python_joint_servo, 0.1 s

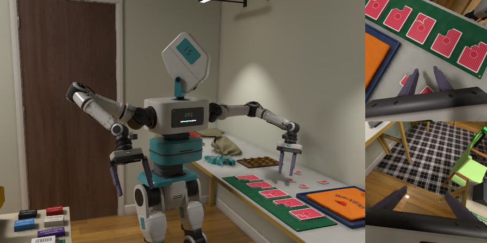R joints 31 120 -50 137 -110 32 45, 383 -420 165, 57 1 -82, 0 -100 -1, 128. L joints 44 92 -57 90 -71 71 -74, 384 507 76, 12 -28 -95, -93 -38 0, 50. Torso joints 386. Base. Camera 1537 -1007 664, -81 56 -17, 57 82 2
right.servo_j([0.534, 2.096, -0.871, 2.400, -1.918, 0.556, 0.794])
right.gripper.move(0.128)
left.servo_j([0.766, 1.600, -1.002, 1.569, -1.245, 1.237, -1.294])
left.gripper.move(0.050)
torso.move(0.386)
base.move(0.000, 0.000, 0.000)

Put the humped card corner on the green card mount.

right.servo_j([0.534, 2.096, -0.870, 2.400, -1.918, 0.557, 0.794])
left.servo_j([0.747, 1.634, -1.007, 1.473, -1.242, 1.266, -1.436])
